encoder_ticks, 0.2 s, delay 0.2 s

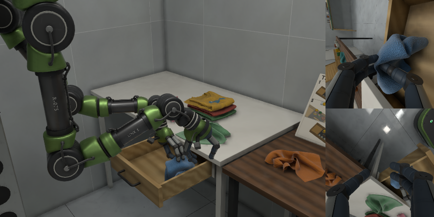R joints 17 -9 122 -9 -65 -154, 485 -347 892, 24 6 -97, -76 64 -15, 40, tips 0 -29 146, 12 28 147, -12 28 147. L joints -31 21 67 10 -82 -60, 519 -172 789, 0 -78 -62, -1 62 -78, 1, tips 0 8 141, 12 -10 145, -12 -11 146. Torso joints 630. Base. Camera -183 -1054 1479, 54 75 -38, 80 -60 -5
2247,1949,3441,1942,1313,298,40,0,-29,146,12,28,147,-12,28,147,1697,2283,2812,2162,1116,1369,1,0,8,141,12,-10,145,-12,-11,146,630,0,0,2048

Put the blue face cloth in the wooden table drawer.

2247,1949,3441,1942,1313,298,40,0,-29,146,12,28,147,-12,28,147,1730,2258,2821,2165,1126,1336,0,0,-6,134,12,3,139,-12,4,139,630,0,0,2048
